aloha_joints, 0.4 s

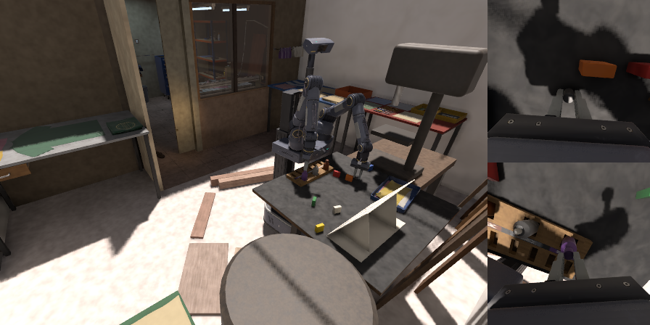R joints -43 23 -81 138 14 26 -69, 253 -327 916, 0 0 -100, 39 -92 0, 17. L joints -39 66 -20 87 0 38 -51, 473 -25 820, 0 0 -100, -98 -17 0, 20. Torso joints 545. Base. Camera 988 -1538 1759, -64 58 -51, 67 74 0
[-0.673, 1.154, -0.340, 1.522, 0.005, 0.658, -0.898, 0.18, -0.749, 0.397, -1.411, 2.415, 0.241, 0.459, -1.210, 0.16, 0.545, 0.000, 0.000, 0.000]

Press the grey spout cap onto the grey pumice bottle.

[-0.672, 1.156, -0.340, 1.522, 0.005, 0.657, -0.898, 0.00, -0.732, 0.398, -1.395, 2.416, 0.245, 0.452, -1.215, 0.29, 0.545, 0.000, 0.000, 0.000]
